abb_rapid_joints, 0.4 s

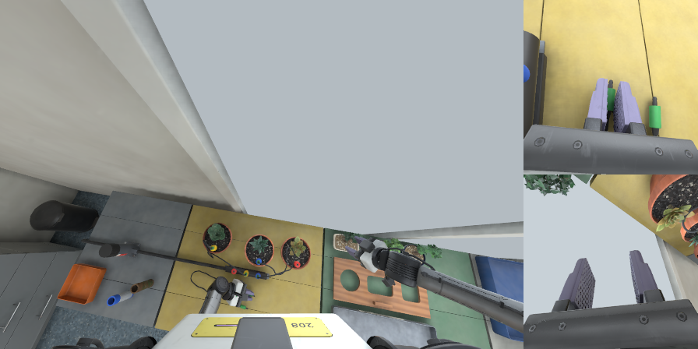R joints -39 81 -27 129 14 -29 34, 203 -357 301, 32 27 -91, -64 77 0, 44. L joints -30 -2 -5 62 54 -65 36, -20 60 24, -28 -76 -59, -94 34 0, 12. Torso joints 719. Base. Head 0 69. Camera 216 0 1023, 36 0 -93, 0 -100 0
T_ROB_R: MoveAbsJ [-38.6,80.9,-27.0,129.1,13.6,-29.0,34.0], vmax, fine, tool0;
T_ROB_R: g_MoveTo 44.4;
T_ROB_L: MoveAbsJ [-29.8,-1.6,-5.3,62.1,53.6,-64.9,36.3], vmax, fine, tool0;
T_ROB_L: g_MoveTo 11.8;
Set_torso [719.5];
Set_base [0.0,0.0,0.0];
Set_head [-0.1,68.7];

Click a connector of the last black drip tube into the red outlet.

T_ROB_R: MoveAbsJ [-38.6,80.9,-27.0,129.1,13.7,-29.0,34.0], vmax, fine, tool0;
T_ROB_L: MoveAbsJ [-33.5,-0.6,-7.6,70.2,49.9,-64.1,35.7], vmax, fine, tool0;
T_ROB_L: g_MoveTo 0.4;
Set_base [0.0,0.1,0.0];
